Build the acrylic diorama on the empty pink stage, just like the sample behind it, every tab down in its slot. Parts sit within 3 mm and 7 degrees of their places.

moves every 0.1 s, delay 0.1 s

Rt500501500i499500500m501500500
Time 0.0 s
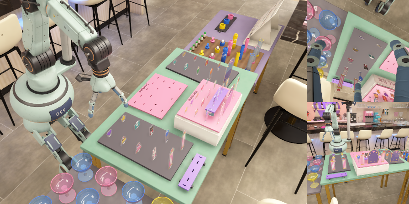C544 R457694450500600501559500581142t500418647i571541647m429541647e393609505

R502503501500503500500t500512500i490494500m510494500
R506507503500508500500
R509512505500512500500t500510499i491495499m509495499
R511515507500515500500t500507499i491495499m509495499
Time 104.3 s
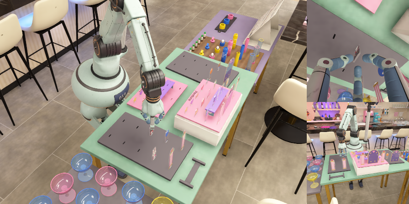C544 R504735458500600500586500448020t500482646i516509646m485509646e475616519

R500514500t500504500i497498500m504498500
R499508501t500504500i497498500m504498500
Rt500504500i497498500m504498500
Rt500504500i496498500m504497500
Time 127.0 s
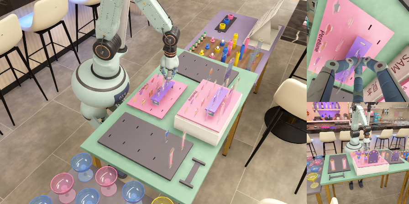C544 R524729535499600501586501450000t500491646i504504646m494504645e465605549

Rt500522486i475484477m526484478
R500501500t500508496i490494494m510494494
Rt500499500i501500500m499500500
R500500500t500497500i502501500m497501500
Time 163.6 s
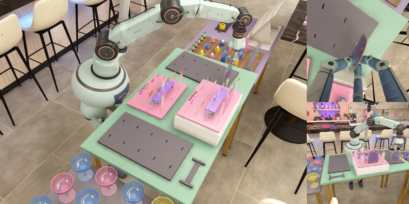C544 R610719562500600500582500443006t500488647i509506647m490506647e523645557

Rt500501500m501499500
Rt500513493i486491490m514492491
Rt500524486i474484477m526485478
Rt500530478i467479465m533481467
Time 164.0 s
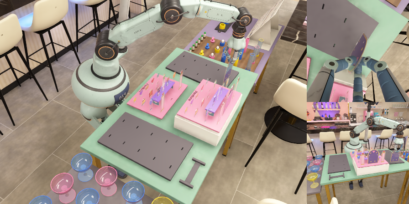C544 R610719562500600500582500443000t500490646i504504645m494504645e523645557

Rt500529480i468480467
Rt500528480m531481469
R499499500
R499494500
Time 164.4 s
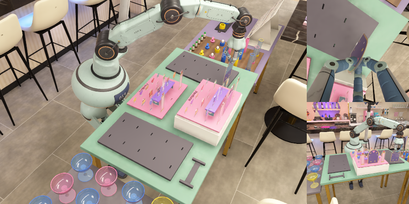C544 R610719562500600500582500443000t500491645i504504645m494504645e523645557

R499487500
R498476499
R494466496
R482462490
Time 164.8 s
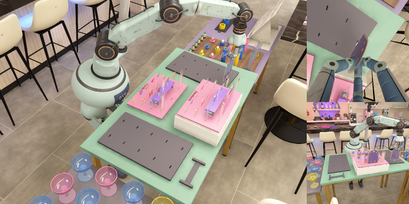C544 R609709561500600500582500443000t500491645i504504645m494504645e521642557

R470463485500499501500
R461469480
R457479477500499501500
R454486476
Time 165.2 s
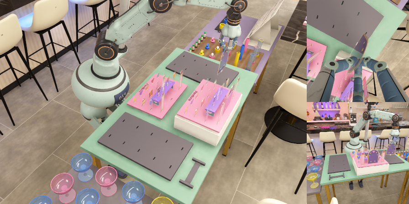C544 R593696553500600500583500444000t500491645i504504645m494504645e506626552

R452490475500499501500
R451493474500498501500
R451496474
R451499475500499501500
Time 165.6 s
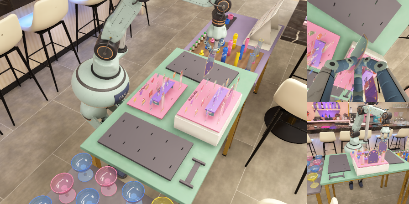C544 R572693541500600500584500446000t500491645i504504645m494504645e487613548

R452501475500498501500
R452503474
R452506475500499501500
R452510475500499501500
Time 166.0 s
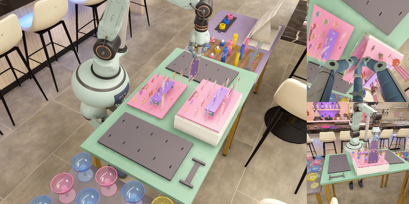C544 R551694530500600501585501448000t500491645i504504645m494504645e470606548

R454515476500498501500
R458523478
R465530481499499501500
R477533487
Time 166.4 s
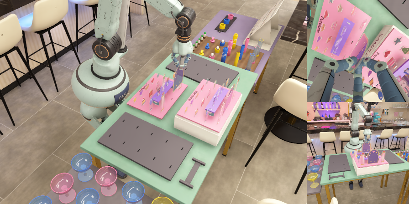C544 R533704520499600501586501449000t500491645i504504645m494504645e461604550

R487532493
R495525497
R499516499
R500507500
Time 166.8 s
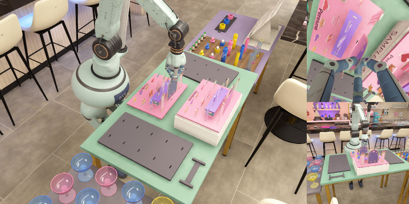C544 R530715518499600500586501449000t500491645i504504645m494504645e464604548

hold
hold
R500500502
R501500503
R501501503
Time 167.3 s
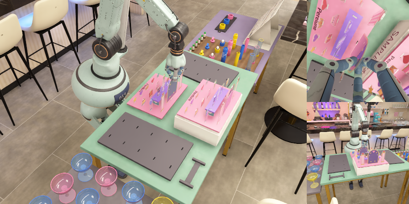C544 R530716518499600500586501449000t500491645i504504645m494504645e464604548

R500502501
R500503500
R500504500
R500506500
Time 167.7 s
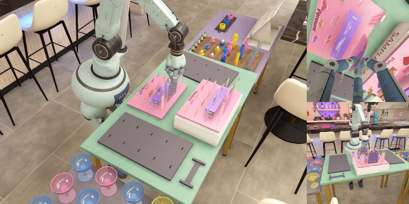C544 R530717519499600500586501449000t500491645i504504645m494504645e465605548

R500507500
R500505500
hold
hold
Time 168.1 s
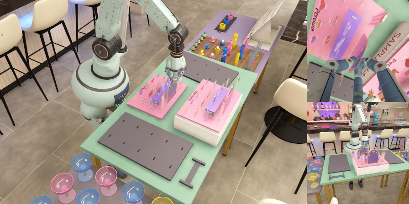C544 R530719519499600500586501449000t500491645i504504645m494504645e466605548

Rt500515491i482488486m518489487
Rt500500501i499500500m501500500
Rt500498500i502501500m498501500
Rt500496500i503502500m497502500
R500502500t500497499i503501499m497501499
hold
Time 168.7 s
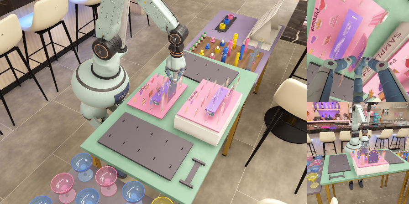C544 R530719519499600500586501449007t500486646i507506645m491506645e466605548

Ri504502500m498501500
Ri505502501m497501501
Rt500499501
R501500500i503500501m498501501
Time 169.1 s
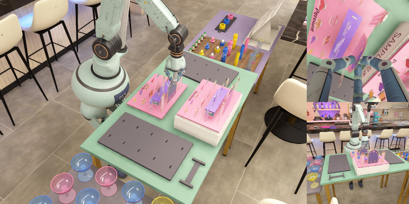C544 R530719519499600500586501449012t500485646i511508646m488507645e466605547

R501499499t500499501i502500501m498501501
R501497500
R500492500
R500488500i501500500
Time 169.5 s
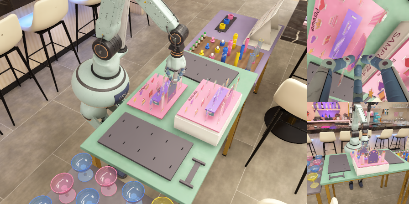C544 R530717519499600500586501449015t500484647i513508647m486508646e465605548

R500485500
R500483500
R500486500
hold
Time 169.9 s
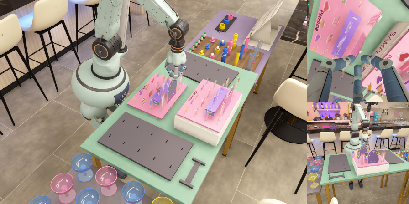C544 R530711518499600500586501449015t500484647i514508647m486508646e462604549

hold
hold
R500494500t500488500i510506500m489506500
R500487500t500487500i511506500
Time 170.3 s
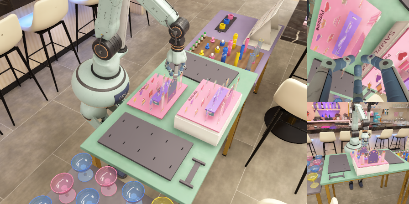C544 R530709518499600500586501449020t500482647i516509646m484509646e461604550

R499478501
R497471502i505503500
R491472505
R484477509
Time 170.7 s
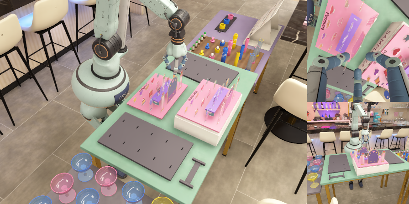C544 R528699519499600500586501449041t500471647i525514647m476514646e455603552

R481482511
R482487511
R487494508
R493499505
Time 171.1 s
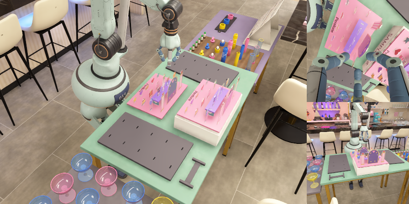C544 R521693524499600500586501449041t500471647i525515647m476514646e446602556

R497501502
hold
hold
hold
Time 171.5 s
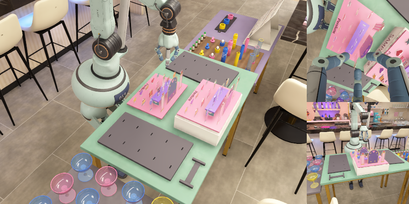C544 R520693524499600500586501449041t500471647i525515647m476514646e445602557

hold
hold
hold
hold
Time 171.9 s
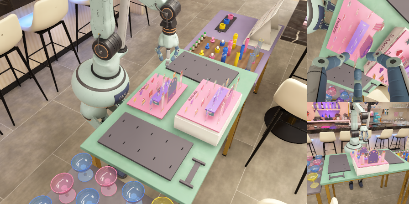C544 R520693524499600500586501449041t500471647i525515647m476514646e445602557

hold
hold
hold
hold
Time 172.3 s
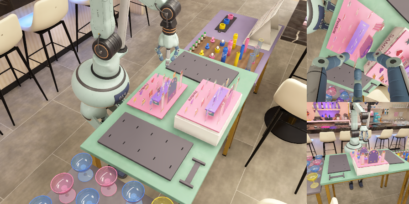C544 R520693524499600500586501449041t500471647i525515647m476514646e445602557

done
